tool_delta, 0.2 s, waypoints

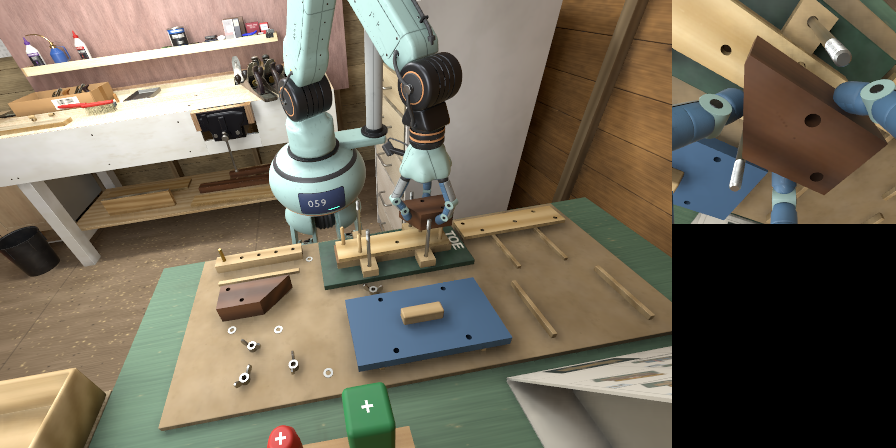R 138 395 535, 3 100 1, 98 -3 20, 59, tips 0 -33 145, 36 22 146, -32 19 146. Base. Camera 522, -7 61 79, 99 11 0

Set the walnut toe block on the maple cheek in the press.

R500500512500500499485t500504499i478495494m518497495 B500500500
